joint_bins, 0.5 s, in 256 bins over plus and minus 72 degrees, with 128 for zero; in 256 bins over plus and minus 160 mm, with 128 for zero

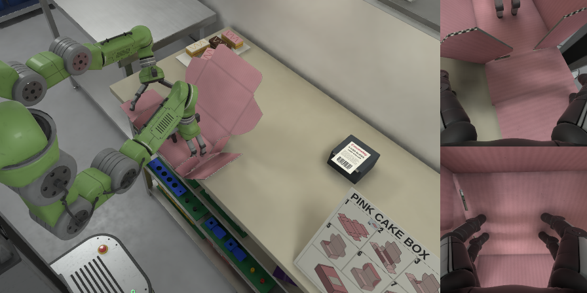R joints -17 -1 64 37 43 -123 -30, 534 -61 897, 1 0 -100, 1 100 0, 90, tips 19 -53 147, 18 53 146, -18 53 147, -18 -54 147. L joints 12 36 38 2 78 -123 11, 571 163 900, -22 -62 -75, -95 32 1, 126, tips 18 101 127, 18 -103 128, -18 -102 129, -18 102 129. Torso joints 754. Base. Camera 64 -734 1958, 41 45 -79, 75 -66 2

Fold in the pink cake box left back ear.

128 128 128 128 128 128 128 174 128 128 128 128 128 128 128 128 128 128 129 128 130 107 146 126 151 124 135 255 128 128 128 128 128 128 128 128 128 128 128 128 128 128 128 128
